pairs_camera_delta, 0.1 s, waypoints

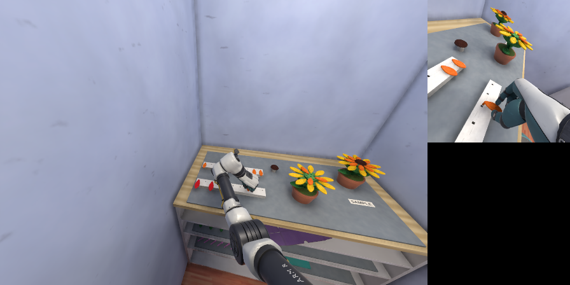R 186 239 763, 2 77 64, 98 11 -17, 4, tips 15 33 124, 15 61 125, 7 44 67, -10 41 59, -22 40 54. Base. Head -10 31. Camera 678, 0 -85 -53

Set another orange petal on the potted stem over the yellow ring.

position x=+5 y=-17 z=-9 rotation rx=+0.0 ry=-0.2 rz=-0.7 grip=-4 thumb thumb_x=+1 thumb_y=+6 thumb_z=-1 index index_x=+1 index_y=-5 index_z=-1 middle middle_x=+0 middle_y=+0 middle_z=+0 ring ring_x=+0 ring_y=+0 ring_z=-1 little little_x=+1 little_y=+0 little_z=+1 | base forward=+0 left=+0 turn_left=+0.0 | head pan=+0.9 tilt=+0.0
